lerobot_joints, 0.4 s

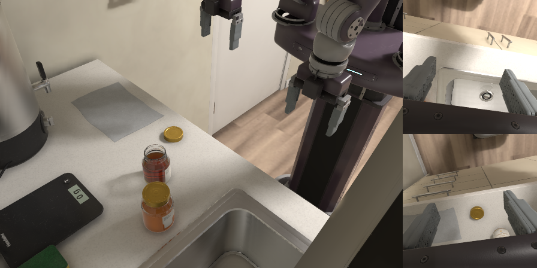R joints 12 6 4 131 0 39 -12, 333 -247 256, 0 0 -100, 0 100 0, 94. L joints -16 21 7 114 0 38 16, 404 93 217, 0 0 -100, 0 100 0, 94. Torso joints 846. Camera 992 323 696, -53 -51 -68, -70 71 2
{"right_j1.pos": 12.0, "right_j2.pos": 6.2, "right_j3.pos": 4.1, "right_j4.pos": 130.5, "right_j5.pos": 0.0, "right_j6.pos": 39.3, "right_j7.pos": -12.0, "right_grip.pos": 100, "left_j1.pos": -15.6, "left_j2.pos": 20.5, "left_j3.pos": 7.4, "left_j4.pos": 113.8, "left_j5.pos": 0.0, "left_j6.pos": 38.3, "left_j7.pos": 15.6, "left_grip.pos": 100, "t1.pos": 846.2}

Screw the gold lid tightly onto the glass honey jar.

{"right_j1.pos": 12.1, "right_j2.pos": 5.6, "right_j3.pos": 3.4, "right_j4.pos": 130.3, "right_j5.pos": 0.0, "right_j6.pos": 40.8, "right_j7.pos": -12.0, "right_grip.pos": 100, "left_j1.pos": -15.7, "left_j2.pos": 19.8, "left_j3.pos": 7.3, "left_j4.pos": 113.5, "left_j5.pos": 0.0, "left_j6.pos": 39.5, "left_j7.pos": 15.6, "left_grip.pos": 100, "t1.pos": 829.6}
